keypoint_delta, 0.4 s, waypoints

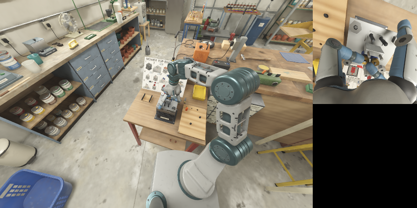R 101 577 479, 0 100 1, -69 -1 73, 12, tips 0 -15 126, 108 0 150, 0 16 126, -108 0 150. Base. Camera 748, 0 80 60, 100 0 0

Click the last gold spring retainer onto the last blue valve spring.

R500513500492499508508500491t500507495i500500500m500489493r500500500 B500500500
